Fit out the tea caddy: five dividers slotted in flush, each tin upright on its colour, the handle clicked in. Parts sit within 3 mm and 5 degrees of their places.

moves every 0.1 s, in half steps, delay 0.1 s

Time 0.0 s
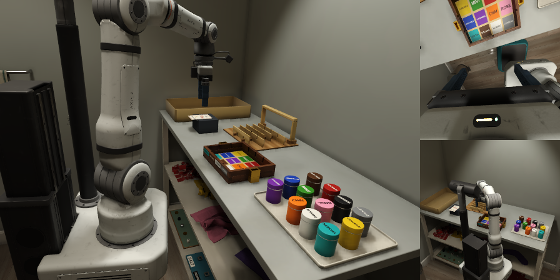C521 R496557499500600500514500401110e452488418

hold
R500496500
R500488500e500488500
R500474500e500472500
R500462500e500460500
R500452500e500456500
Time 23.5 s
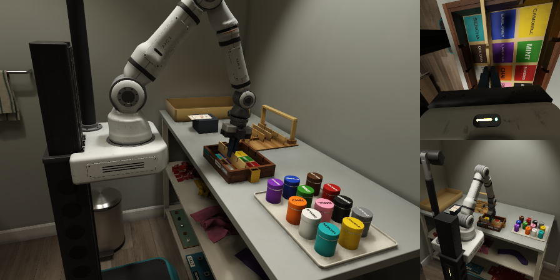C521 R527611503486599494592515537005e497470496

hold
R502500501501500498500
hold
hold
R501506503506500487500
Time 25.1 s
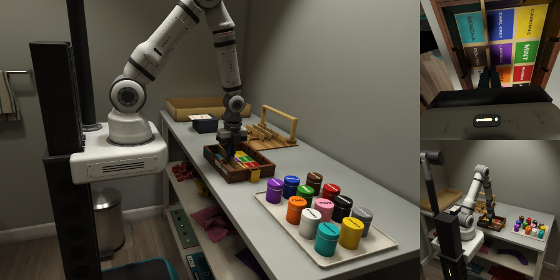C521 R527616503501600500593499537005e497469495

hold
hold
hold
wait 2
R500476500
R501448503501500498500
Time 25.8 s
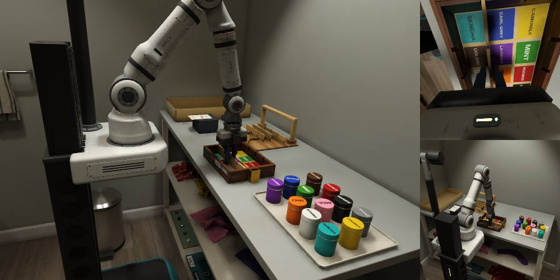C521 R527616503500600500593499537019e497469495

R509420511502500497500
R520408523502500494500
R541422550502500494500
R557448572501500496503
R571474589502500497500
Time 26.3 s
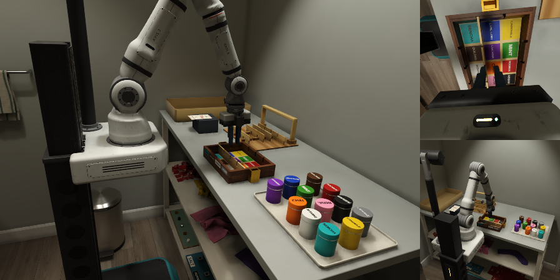C521 R531598508504600502593496537019e482460493

R574488594503500495500
R574494594504500493500
R574498594503500492500
R574500594502500494500
R574502594503500495500
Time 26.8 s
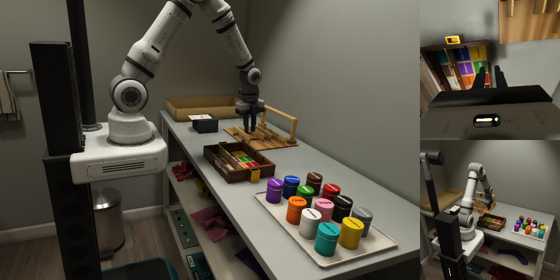C521 R549594532509600503592491537022e488465504

R574500594504500493500
R573500592503500492500
R573500592502500494500
R574504594503500495500
R576510592504500493500
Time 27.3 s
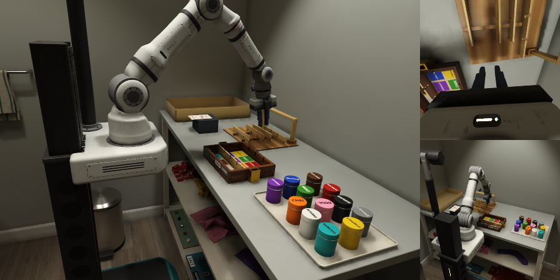C521 R568594556513599505592486537022e498478516

R571518589503500492500
R563532579503500492500
R551546564
R532544538502500497500
R513534516502500497500
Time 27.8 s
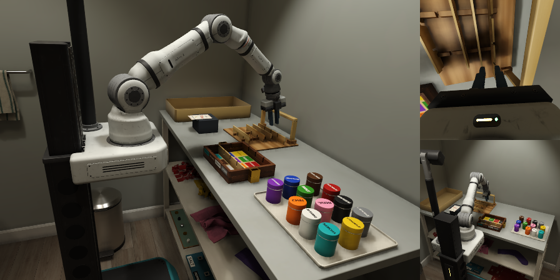C521 R585600578518598507591481537022e508497528

R502516504
R500506500
hold
hold
hold
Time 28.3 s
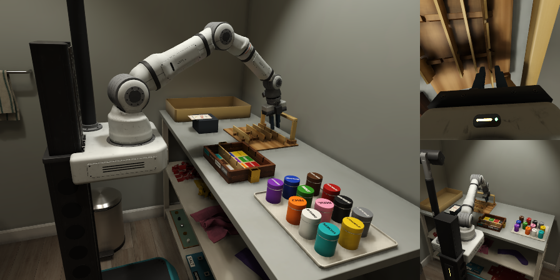C521 R587605580519598508591479536022e509501530

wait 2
R492514523
R485526548
R484534552
R490530539
R497522519
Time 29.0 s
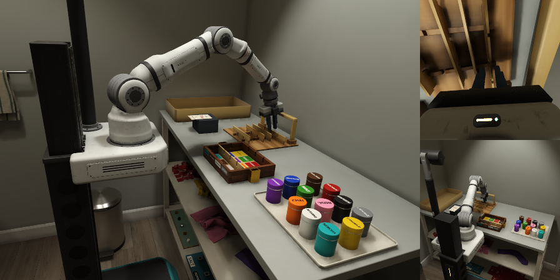C521 R585609588519598508591479537022e509505534

R500514507
hold
hold
R500500500500500500486
hold
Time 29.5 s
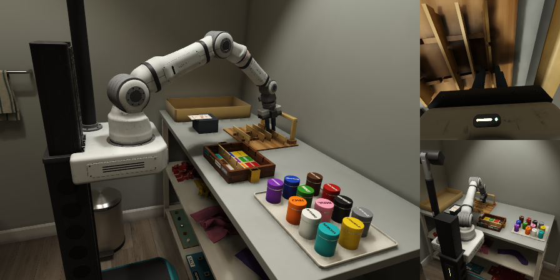C521 R584613590519598508591479536022e509509536

hold
hold
R500498500500500500497
hold
hold
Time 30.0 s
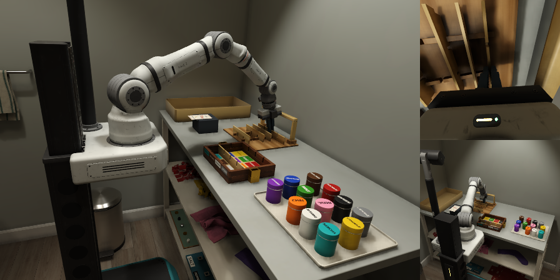C521 R584613590519598507591480537005e510509536

R500498500501500498509
hold
R500496500500500500500
R498492499499500504500
R498484499497500508500
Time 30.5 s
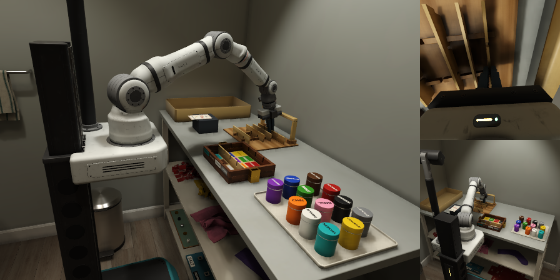C521 R584613590518598507591480537006e510509536

R497476498496500509500
R492462490497502508500
R486446474
R473444448500500500490
R457454420
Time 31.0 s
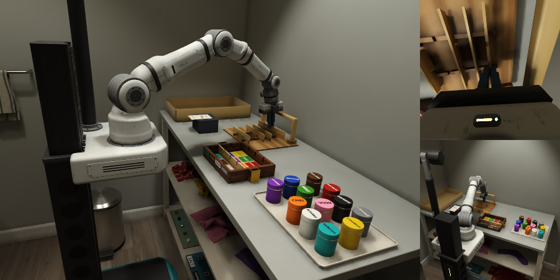C521 R583605588512599505592487536005e509505534

R448472402
R445484395499500502500
R443492394498500506500
R442496393497500512500
R442500393495500518500
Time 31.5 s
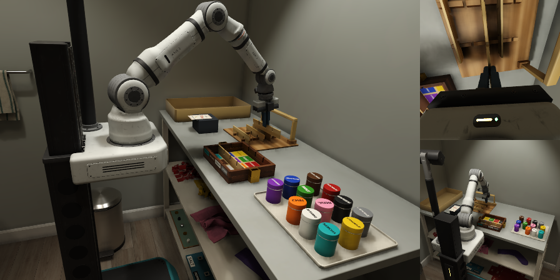C521 R571598564512599505592487537004e501483521

R442500393495500518500
R441500395497500519500
R439500394497500519500
R439500394495500518500
R441498395495500518500
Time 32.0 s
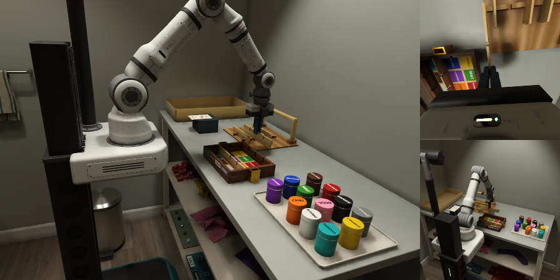C521 R555598536496600502593503537004e498474507

R443498399495500518500
R448502405496500517500
R459506424495500514500
R473510450498500511500
R485510476498500506500
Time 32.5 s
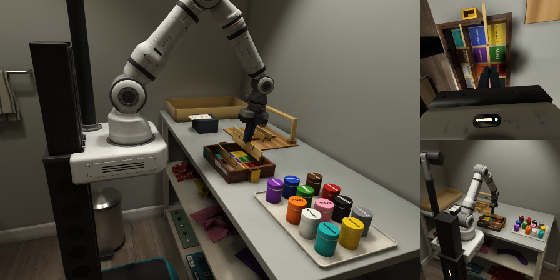C521 R541599510481598499591518536004e496469495

hold
hold
hold
hold
hold
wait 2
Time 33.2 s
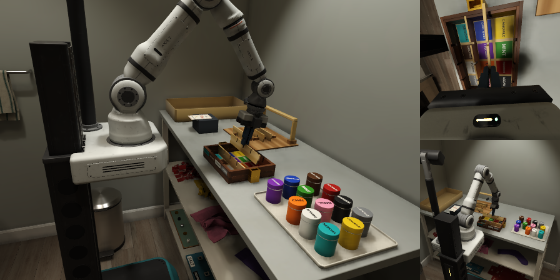C521 R540600508479598498591520536004e497469495

R500506500
R500512500500498500500
R501512498
R503506495498500499500
R501508496492498497500
R500514500489498495500
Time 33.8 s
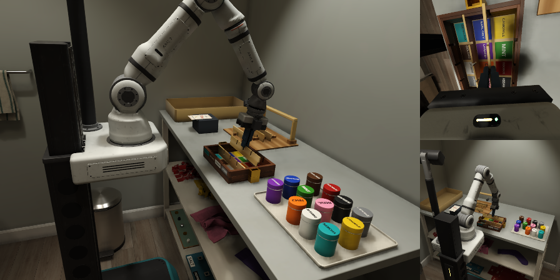C521 R540602508479598498591520537004e498470495

R500514500491498496500
hold
hold
hold
R500510500
